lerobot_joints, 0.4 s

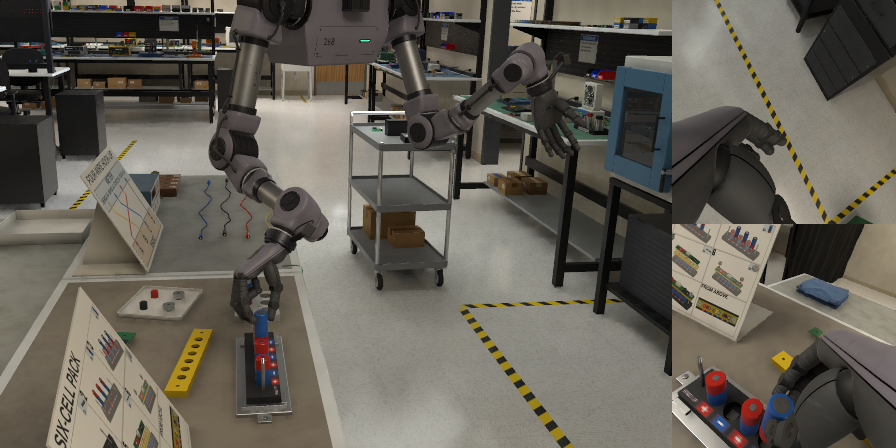R joints -7 15 82 -28 -75 128, 375 -504 116, 35 -13 -93, -36 -93 0, 19, tips 15 29 124, 22 64 126, 5 64 125, -12 42 56, -28 40 51. L joints 17 0 114 -21 -106 141, 526 349 388, 81 -4 -58, 45 -61 66, 96, tips 15 12 123, 26 -105 124, 5 -106 125, -16 -106 122, -40 -102 103. Torso joints 766. Base. Camera 1371 -1272 672, -69 67 -29, 69 72 2
{"right_j1.pos": -6.7, "right_j2.pos": 15.0, "right_j3.pos": 82.2, "right_j4.pos": -28.1, "right_j5.pos": -74.6, "right_j6.pos": 127.8, "right_grip.pos": 20, "right_thumb_x.pos": 15.2, "right_thumb_y.pos": 29.3, "right_thumb_z.pos": 124.0, "right_index_x.pos": 21.9, "right_index_y.pos": 63.7, "right_index_z.pos": 125.6, "right_middle_x.pos": 5.0, "right_middle_y.pos": 63.6, "right_middle_z.pos": 124.7, "right_ring_x.pos": -11.7, "right_ring_y.pos": 42.0, "right_ring_z.pos": 55.7, "right_little_x.pos": -27.7, "right_little_y.pos": 39.8, "right_little_z.pos": 51.4, "left_j1.pos": 17.2, "left_j2.pos": -0.2, "left_j3.pos": 113.8, "left_j4.pos": -20.5, "left_j5.pos": -106.2, "left_j6.pos": 141.4, "left_grip.pos": 100, "left_thumb_x.pos": 15.0, "left_thumb_y.pos": 12.0, "left_thumb_z.pos": 123.1, "left_index_x.pos": 25.9, "left_index_y.pos": -105.4, "left_index_z.pos": 124.4, "left_middle_x.pos": 5.0, "left_middle_y.pos": -106.2, "left_middle_z.pos": 125.3, "left_ring_x.pos": -16.1, "left_ring_y.pos": -106.4, "left_ring_z.pos": 121.7, "left_little_x.pos": -39.7, "left_little_y.pos": -102.1, "left_little_z.pos": 103.2, "t1.pos": 765.8, "forward.pos": 0.0, "left.pos": 0.0, "turn_left.pos": 0.0}

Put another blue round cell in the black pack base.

{"right_j1.pos": -5.8, "right_j2.pos": 14.0, "right_j3.pos": 77.0, "right_j4.pos": -29.9, "right_j5.pos": -70.8, "right_j6.pos": 130.2, "right_grip.pos": 5, "right_thumb_x.pos": 15.8, "right_thumb_y.pos": 40.3, "right_thumb_z.pos": 121.3, "right_index_x.pos": 21.0, "right_index_y.pos": 57.7, "right_index_z.pos": 123.9, "right_middle_x.pos": 5.0, "right_middle_y.pos": 59.3, "right_middle_z.pos": 123.7, "right_ring_x.pos": -11.6, "right_ring_y.pos": 42.1, "right_ring_z.pos": 55.7, "right_little_x.pos": -27.3, "right_little_y.pos": 39.4, "right_little_z.pos": 51.7, "left_j1.pos": 17.2, "left_j2.pos": -0.1, "left_j3.pos": 113.8, "left_j4.pos": -20.4, "left_j5.pos": -106.2, "left_j6.pos": 141.4, "left_grip.pos": 100, "left_thumb_x.pos": 15.0, "left_thumb_y.pos": 11.9, "left_thumb_z.pos": 123.1, "left_index_x.pos": 25.9, "left_index_y.pos": -105.4, "left_index_z.pos": 124.4, "left_middle_x.pos": 5.0, "left_middle_y.pos": -106.2, "left_middle_z.pos": 125.3, "left_ring_x.pos": -16.1, "left_ring_y.pos": -106.4, "left_ring_z.pos": 121.6, "left_little_x.pos": -39.7, "left_little_y.pos": -102.0, "left_little_z.pos": 103.2, "t1.pos": 765.9, "forward.pos": -0.1, "left.pos": 0.0, "turn_left.pos": 0.0}
